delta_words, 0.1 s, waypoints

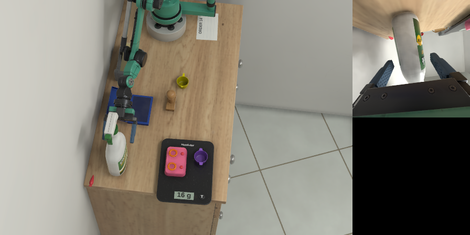R -168 1612 867, -11 34 -93, 99 0 -12, 76. Camera 1698, 1 86 50, 100 -1 0

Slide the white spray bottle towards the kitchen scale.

R left 4 down 2 near 26 tipaway 0
